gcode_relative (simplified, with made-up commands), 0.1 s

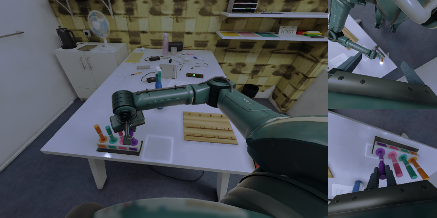R 474 -91 136, 34 -4 -94, 10 99 0, 18. L 287 -30 613, 0 0 -100, 0 100 0, 110. Base. Head -30 41. Camera 103 -42 555, 66 -37 -65, -49 -87 0

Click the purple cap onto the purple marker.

T1 G91 G1 X-0.3 Y-0.5 Z-7.9 A0.0 B0.0 C0.0 S0.4
